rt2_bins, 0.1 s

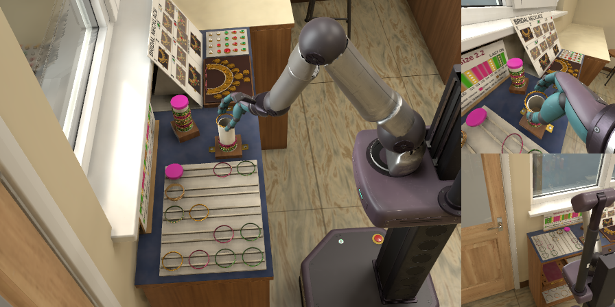R 509 -254 150, 57 7 -82, 21 -97 7, 55, tips 16 10 125, 23 78 125, 6 82 125, -10 41 62, -21 40 56. Base. Camera 451 798 1297, 3 -62 -78, -100 3 -6

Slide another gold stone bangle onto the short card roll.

0 128 128 122 128 128 128 150 128 128 128 128 128 128 128 128 128 128 128 128 128 128 128 128 128 128
